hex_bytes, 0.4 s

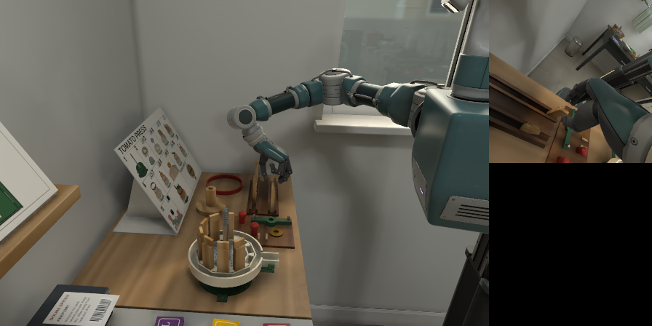R 102 484 955, 0 100 -1, 100 0 -7, 29, tips 15 25 125, 24 69 126, 6 68 125, -10 40 66, -22 39 60. Base. Camera 609, 1 42 91, 100 -2 0

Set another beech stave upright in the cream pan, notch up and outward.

809804815800800800C267FE8348008007BF8008007DB800800800800800800800800800800
